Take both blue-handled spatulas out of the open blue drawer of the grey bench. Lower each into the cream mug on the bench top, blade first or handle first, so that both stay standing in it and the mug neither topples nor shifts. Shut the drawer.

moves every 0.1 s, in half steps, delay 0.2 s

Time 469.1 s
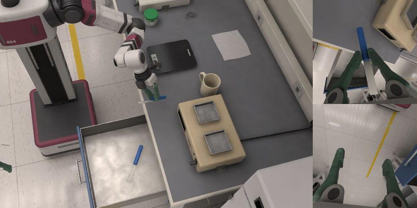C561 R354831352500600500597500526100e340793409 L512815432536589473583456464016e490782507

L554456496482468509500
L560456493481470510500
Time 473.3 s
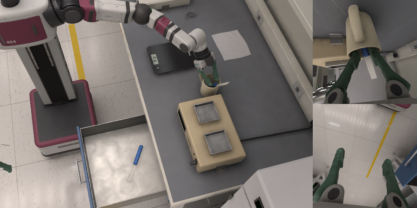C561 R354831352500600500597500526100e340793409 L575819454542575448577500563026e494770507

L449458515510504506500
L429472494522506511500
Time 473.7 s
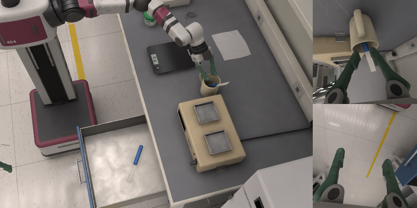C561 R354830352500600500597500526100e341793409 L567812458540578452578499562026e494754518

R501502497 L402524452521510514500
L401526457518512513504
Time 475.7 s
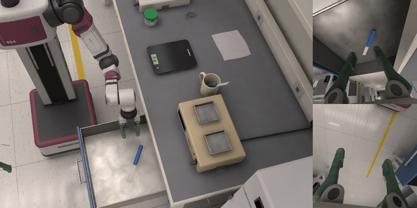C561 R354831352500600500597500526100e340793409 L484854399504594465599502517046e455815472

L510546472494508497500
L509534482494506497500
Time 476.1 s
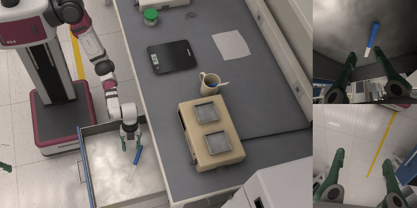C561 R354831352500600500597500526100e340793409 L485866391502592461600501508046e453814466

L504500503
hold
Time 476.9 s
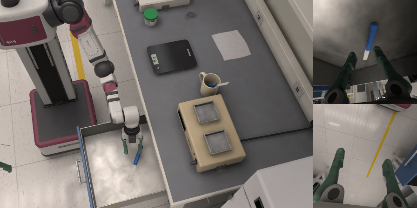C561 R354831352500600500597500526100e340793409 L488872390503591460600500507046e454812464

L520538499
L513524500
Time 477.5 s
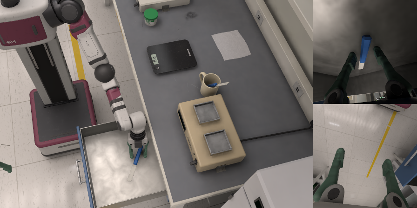C561 R354831352500600500597500526100e340793409 L493881389503591459600500507046e455806456

L500500500500500500460
L500500500500500500460
hold
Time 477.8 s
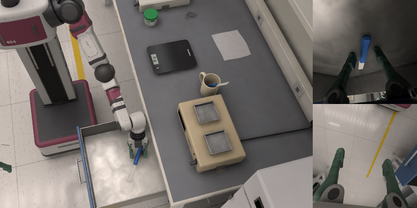C561 R354831352500600500597500526100e340793409 L493881389503591459600500507046e455806456

L500500500500500500460
hold
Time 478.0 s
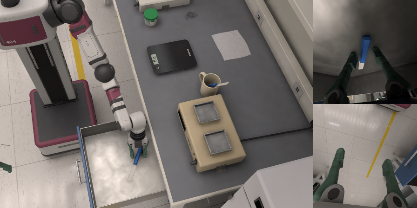C561 R354831352500600500597500526100e340793409 L493881389503591459600500507032e455806456

hold
hold
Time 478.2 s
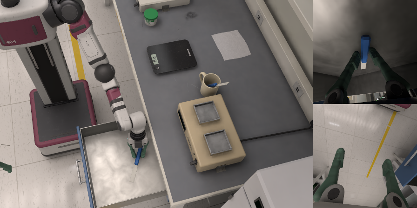C561 R354831352500600500597500526100e340793409 L493881389503591459600500507018e455806456

hold
hold
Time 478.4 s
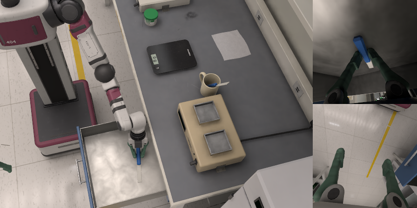C561 R354831352500600500597500526100e340793409 L493881389503591459600500507017e455806456

hold
hold
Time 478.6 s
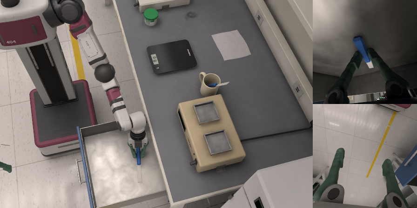C561 R354831352500600500597500526100e340793409 L493881389503591459600500507016e455806456

L483488498
L463474494
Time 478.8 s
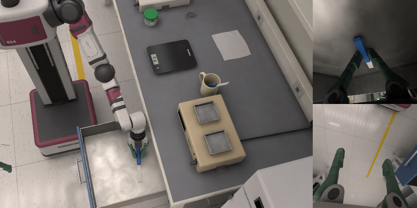C561 R354831352500600500597500526100e340793409 L493881389503591459600500507016e455806456

L447458498501504497500
L442442506503508494500
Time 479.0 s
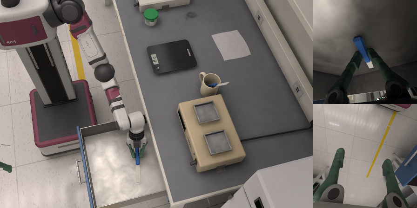C561 R354831352500600500597500526100e340793409 L489878389503591460600500507016e453810459

L457422513507512487500
L477408517509518482500
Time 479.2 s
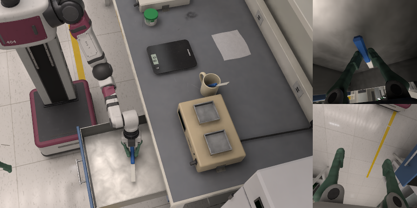C561 R354831352500600500597500526100e340793409 L482872389504592460600497504016e450814464

L497402520511520478500
L512404523513522477500
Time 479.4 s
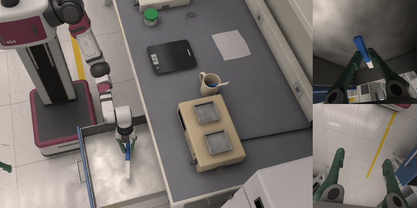C561 R353831352500600500597500526100e340793409 L480861391508592462599490497016e448816466

L523404522512522476500
L531408520510522472500
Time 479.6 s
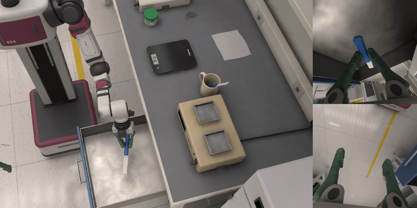C561 R354831352500600500597500526100e340793409 L481851393514593466598482489016e449816466

L541414517507522471500
L545420513507522471500
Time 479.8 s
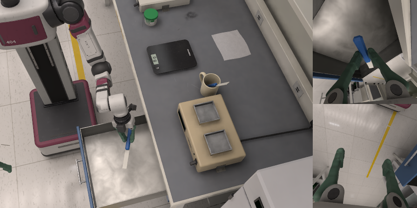C561 R354831352500600500597500526100e340793409 L484841396521592467594472480016e451814466

L549428511505522470500
L552432509504522469500
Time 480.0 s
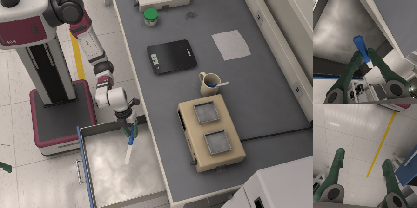C561 R354831352500600500597500526100e340793409 L489832397528591468589463472016e455812465

L554436508505520470500
L554440508505518470500
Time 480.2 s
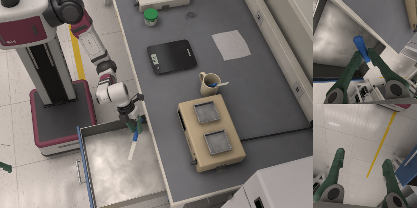C561 R354831352500600500597500526100e340793409 L494824398535587466581453464016e458810465

L555442510507518469500
L556442511511520469500
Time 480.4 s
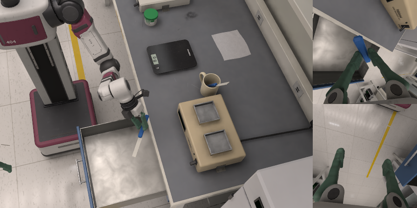C561 R354831352500600500597500526100e340793409 L500818399542584465573446458016e462808465

L556444516514518470500
L559446521515516472500
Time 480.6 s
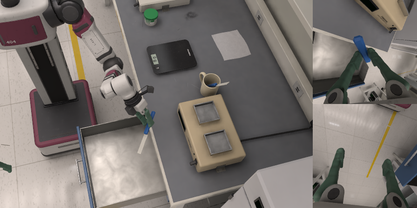C561 R354831352500600500597500526100e340793409 L506811400549580465562440450016e466805465

L559448526517514473500
L561450529522512473500
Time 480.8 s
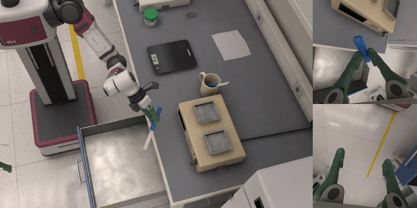C561 R354831352500600500597500526100e340793409 L513805403555576466552437443016e470802467

L562452535525510474500
L564456541525508475500
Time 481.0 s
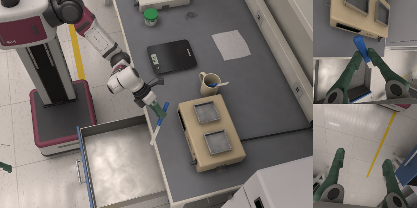C561 R354831352500600500597500526100e340793409 L520800406561573469543437435016e474799468

L565460547527504479500
L565462554530502480500
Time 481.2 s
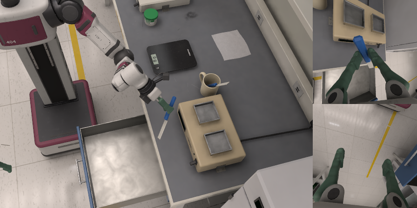C561 R354831352500600500597500526100e340793409 L527795410567570474535440428016e478796470

L565464559531502481500
L563470564533500485500
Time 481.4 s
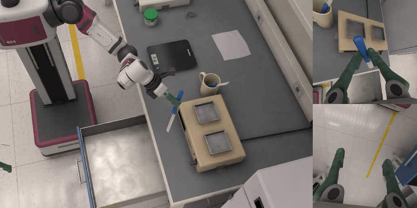C561 R354831352500600500597500526100e340793409 L534791416572567481530446421016e481792472

L561474569534496487500
L560478572535494489500
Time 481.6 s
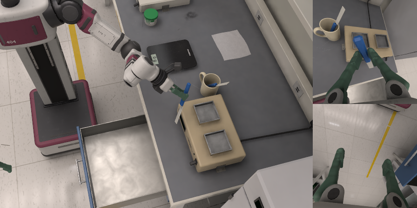C561 R354831352500600500597500526100e340793409 L541787423575565489526455415016e485788475

L559480573535492493500
L558484576534492496500
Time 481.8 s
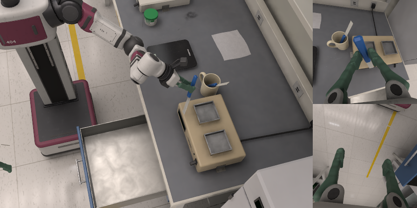C561 R354831352500600500597500526100e340793409 L548785431578562499527466410016e487785478

L559488573532490497500
L559490569529490496500
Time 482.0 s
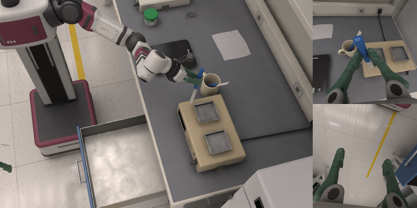C561 R354831352500600500597500526100e340793409 L555783439579561510529477407016e489782480

L553494558525492496500
L547498547520494496500
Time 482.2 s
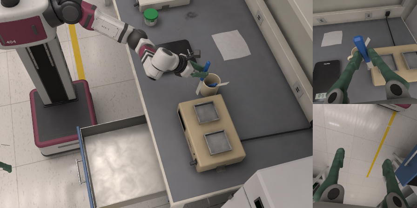C561 R354831352500600500597500526100e340793409 L561782447579558519532488406016e490780481

L538500534516496496500
L529500525512496496500
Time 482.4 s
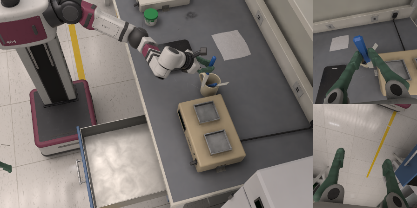C561 R354831352500600500597500526100e340793409 L567782452579556526534495406016e491779482

L514500513506498499500
L504500503502500499500
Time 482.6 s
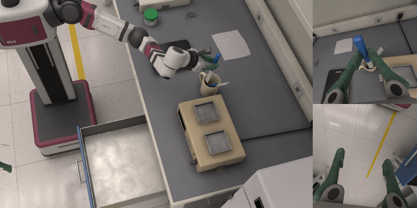C561 R354831352500600500597500526100e340793409 L570782456579554530536499407016e491778481

hold
hold
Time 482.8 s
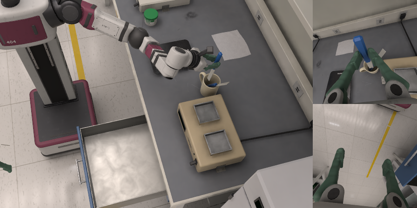C561 R354831352500600500597500526100e340793409 L571782456579553530536500407016e491778481

L499514498
L499532498
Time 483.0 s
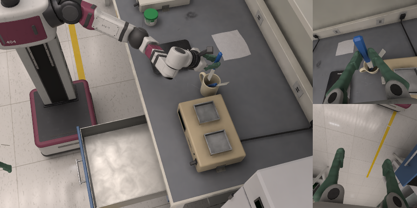C561 R354831352500600500597500526100e340793409 L571782456579553530536500407016e491778481

L497544499
L497552499
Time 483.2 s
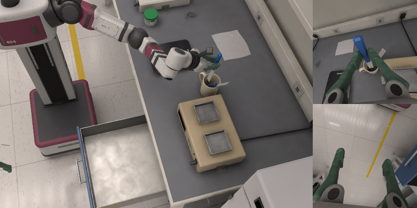C561 R354831352500600500597500526100e340793409 L571785456579553530536500407016e490780481

L497554499
L497556499
